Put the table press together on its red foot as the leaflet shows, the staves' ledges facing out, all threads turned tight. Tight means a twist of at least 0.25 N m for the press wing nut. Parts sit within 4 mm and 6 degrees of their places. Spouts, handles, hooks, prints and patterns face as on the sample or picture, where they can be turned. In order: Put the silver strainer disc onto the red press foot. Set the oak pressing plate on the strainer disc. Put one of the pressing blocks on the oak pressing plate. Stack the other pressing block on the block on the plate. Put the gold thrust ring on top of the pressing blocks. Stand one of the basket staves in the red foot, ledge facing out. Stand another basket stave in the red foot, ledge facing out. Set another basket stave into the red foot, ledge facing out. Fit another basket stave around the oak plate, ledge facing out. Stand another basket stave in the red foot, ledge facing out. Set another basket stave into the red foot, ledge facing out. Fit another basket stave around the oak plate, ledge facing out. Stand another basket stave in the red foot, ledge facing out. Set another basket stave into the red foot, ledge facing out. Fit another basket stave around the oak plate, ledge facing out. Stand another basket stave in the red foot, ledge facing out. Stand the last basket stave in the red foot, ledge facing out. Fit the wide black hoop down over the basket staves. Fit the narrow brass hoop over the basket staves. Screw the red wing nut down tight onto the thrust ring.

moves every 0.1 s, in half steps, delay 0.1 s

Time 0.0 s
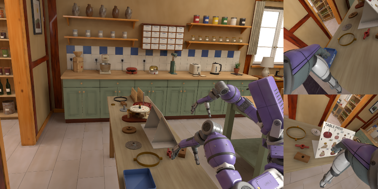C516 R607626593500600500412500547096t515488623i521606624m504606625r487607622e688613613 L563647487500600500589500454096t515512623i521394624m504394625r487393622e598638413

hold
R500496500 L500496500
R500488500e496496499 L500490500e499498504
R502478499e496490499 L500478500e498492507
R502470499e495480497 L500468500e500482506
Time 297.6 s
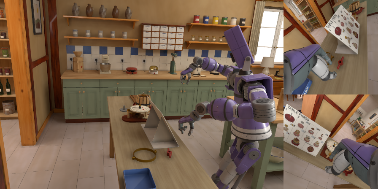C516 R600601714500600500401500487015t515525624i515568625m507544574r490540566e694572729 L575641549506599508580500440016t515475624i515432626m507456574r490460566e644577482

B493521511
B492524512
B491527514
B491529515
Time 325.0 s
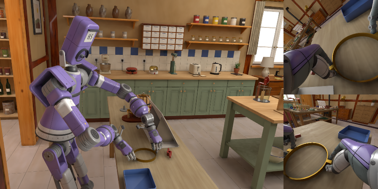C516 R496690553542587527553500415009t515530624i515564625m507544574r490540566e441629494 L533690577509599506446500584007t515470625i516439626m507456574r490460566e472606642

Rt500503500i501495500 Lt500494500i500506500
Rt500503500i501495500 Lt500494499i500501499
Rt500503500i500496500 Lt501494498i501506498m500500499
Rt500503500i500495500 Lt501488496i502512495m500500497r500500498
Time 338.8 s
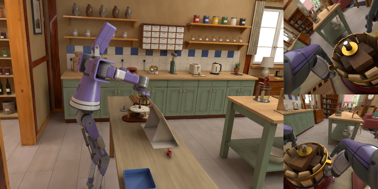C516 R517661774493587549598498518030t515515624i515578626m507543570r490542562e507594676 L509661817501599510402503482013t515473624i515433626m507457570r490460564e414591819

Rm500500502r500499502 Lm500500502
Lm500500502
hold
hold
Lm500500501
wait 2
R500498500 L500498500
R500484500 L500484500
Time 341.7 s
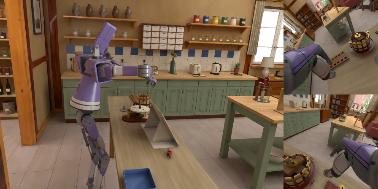C516 R528623753488592537594499533032t515514624i515580626m506543574r490540566e508568652 L436606839501600502404501472013t515473624i515433626m506457574r490460566e342572818

L459474510496498501500
L481488505
hold
hold
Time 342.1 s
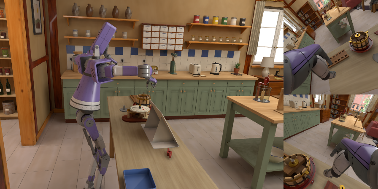C516 R528623753489592537594499533032t515514624i515580626m506543574r490540566e508568652 L428601841500600500404500471013t515473624i515433626m506457574r490460566e336573815

L500500500
hold
B500498498
B499494495
B498489492
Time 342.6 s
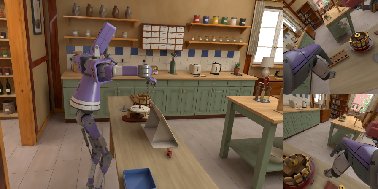C516 R529623753489592537594498533032t515514624i515580626m506543574r490540566e508568652 L429601841500600500404500471013t515473624i515433626m506457574r490460566e337573815

B497484489
B497479486
B496475482
B495472480
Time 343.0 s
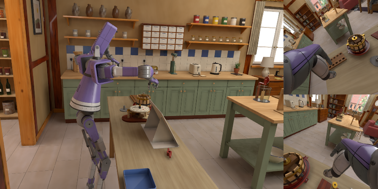C516 R533623741490592537596498530032t515514624i515580626m506543574r490540566e509568643 L436601833500600500403500475013t515473624i515433626m506457574r490460566e342573811

B495470477
B494467476
B494464474
B493462473
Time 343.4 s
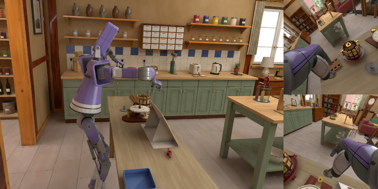C516 R540623720493592538597498523032t515514624i515580626m506543574r490540566e509568624 L450601818500600500402500481013t515473624i515433626m506457574r490460566e354573803

B493462472
B493461471
B493462472
B493462472
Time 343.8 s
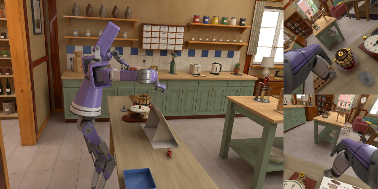C516 R546623693496592538599498515032t515514624i515580626m506543574r490540566e508568601 L464601798500600500401500489013t515473624i515433626m506457574r490460566e368573791

B494463473
B494465474
B494467476
B495470478
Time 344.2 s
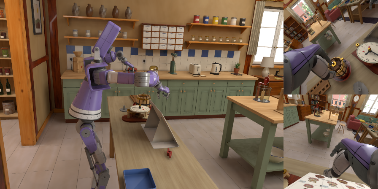C516 R551623668499592539600499507032t515514624i515580626m506543574r490540566e505568578 L477601779500600500400500497013t515473624i515433626m506457574r490460566e380573779

B496473481
B496477483
B496481486
B497485489
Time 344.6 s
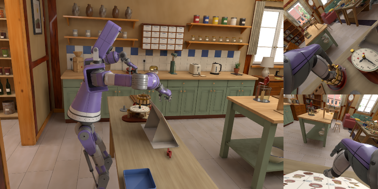C516 R552623649501592539600499502032t515514624i515580626m506543574r490540566e502568561 L485601764500600500400500503013t515473624i515433626m506457574r490460566e389573769

B499490492
B500494496
R501500504498500501500
R501500502
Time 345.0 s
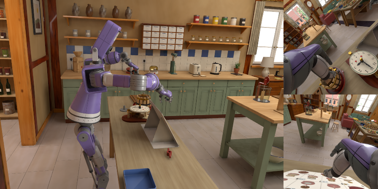C516 R553623643501592539600499500032t515514624i515580626m506543574r490540566e500568555 L488601759500600500400500505013t515473624i515433626m506457574r490460566e392573765

hold
hold
hold
hold
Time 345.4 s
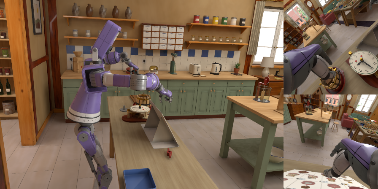C516 R552623643501593538600499500032t515514624i515580626m506543574r490540566e500568555 L487601760500600500400500504013t515473624i515433626m506457574r490460566e392573765

hold
hold
R508502483498498501500
R519504464496494499500
R533512439494492500500
